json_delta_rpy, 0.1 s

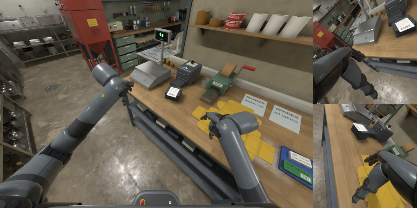R 443 -282 977, 0 0 -100, 100 0 0, 96, tips 17 -13 122, 29 106 123, 6 107 125, -18 107 121. L 583 172 1082, 0 0 -100, -100 0 0, 96, tips 17 13 122, 29 -106 123, 6 -107 125, -18 -107 121. Base. Head 0 46. Camera 132 0 1481, 70 0 -72, 0 -100 0

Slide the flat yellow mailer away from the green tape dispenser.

{"left": {"position": {"x": -0.2, "y": -0.6, "z": 0.4}}, "base": {"forward": -1.6, "left": 0.0, "turn_left": -3.2}}
